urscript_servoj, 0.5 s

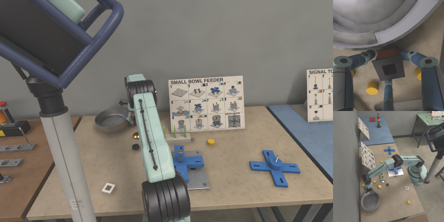R joints -14 47 55 -3 67 60, 615 163 25, 1 1 -100, 71 -70 0, 53, tips 0 -38 147, 29 17 146, -28 16 146. Torso joints 160. Base. Camera -371 -20 718, 84 0 -54, -3 -100 -5
servoj([-0.2522, 0.8191, 0.9563, -0.0449, 1.1677, 1.0458])
rq_move(160)
set_thumb([0.000, -0.038, 0.147])
set_index([0.029, 0.017, 0.146])
set_middle([-0.028, 0.016, 0.146])
set_torso([0.160])
set_base([0.000, 0.000, 0.0000])

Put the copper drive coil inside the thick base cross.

servoj([-0.2559, 0.7107, 0.9011, -0.0435, 1.3301, 1.0425])
rq_move(186)
set_thumb([0.000, -0.027, 0.144])
set_index([0.013, 0.007, 0.141])
set_middle([-0.013, 0.008, 0.141])
